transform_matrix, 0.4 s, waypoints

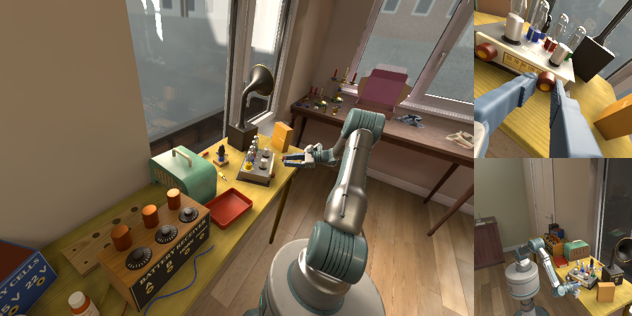R 191 -607 1022, 95 -2 -32, 5 -97 22, 27. Base. Camera 227 395 1645, 19 -81 -56, -95 -29 9
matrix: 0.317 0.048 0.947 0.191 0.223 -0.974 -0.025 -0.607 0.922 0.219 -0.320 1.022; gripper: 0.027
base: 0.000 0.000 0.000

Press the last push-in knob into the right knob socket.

matrix: 0.314 0.028 0.949 0.202 0.214 -0.976 -0.042 -0.633 0.925 0.217 -0.312 0.991; gripper: 0.000
